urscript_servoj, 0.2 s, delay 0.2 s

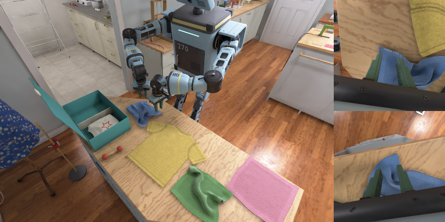R joints 96 21 -106 87 86 -72 29, 474 -87 61, -1 0 -100, -61 79 1, 31. L joints 85 21 -90 84 76 -83 -29, 485 84 61, 0 1 -100, 100 -5 0, 31. Torso joints 503. Base. Camera 1031 665 818, -52 -49 -70, -68 73 0
servoj([1.6738, 0.3653, -1.8573, 1.5168, 1.5089, -1.2524, 0.5132]) # right
rq_move(183) # right
servoj([1.4814, 0.3612, -1.5713, 1.4575, 1.3182, -1.4522, -0.5078]) # left
rq_move(183) # left
set_torso([0.503])
set_base([0.000, 0.000, 0.0000])

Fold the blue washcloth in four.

servoj([1.6266, 0.3499, -1.8693, 1.4784, 1.4761, -1.2209, 0.5031]) # right
servoj([1.4411, 0.3429, -1.5866, 1.4276, 1.2846, -1.4164, -0.5100]) # left
set_base([0.000, 0.000, 0.0001])
